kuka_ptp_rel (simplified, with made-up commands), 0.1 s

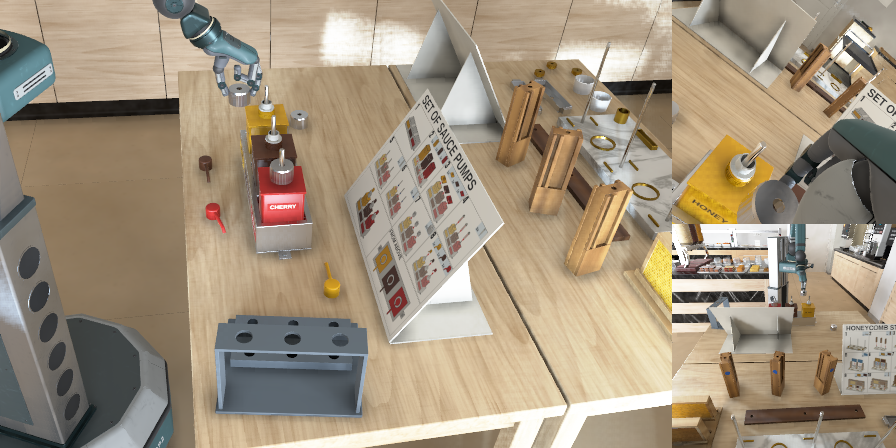R joints 62 24 132 -14 7, 296 -402 1019, 7 3 -100, 38 -93 0, 25, tips 15 20 124, 15 74 125, 7 45 63. Torso joints 759. Base. Camera -873 -885 1723, 75 16 -64, 27 -96 7

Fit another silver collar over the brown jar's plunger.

PTP_REL {A1 1.85, A2 -0.57, A3 -2.42, A4 3.36, A5 -0.52}
GRIP(9.1)
